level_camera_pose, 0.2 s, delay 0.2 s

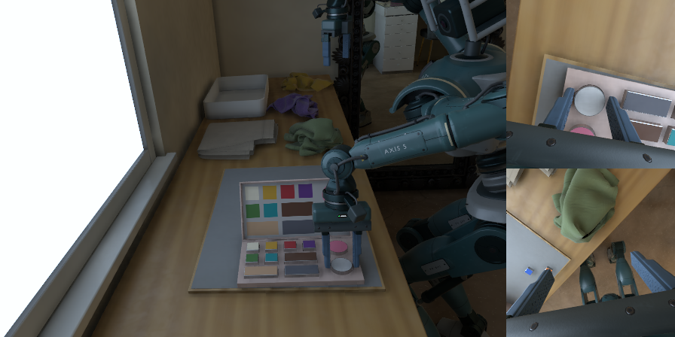R 244 293 1328, 0 100 0, 64 0 77, 110. L 138 563 672, -1 97 -23, -100 0 6, 47. Base. Camera 605, -4 45 89, 100 8 0
R561573582500600500564500577110 L534641418499597477400500506047 B500500500

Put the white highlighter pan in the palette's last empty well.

L532625418500598482400501505087
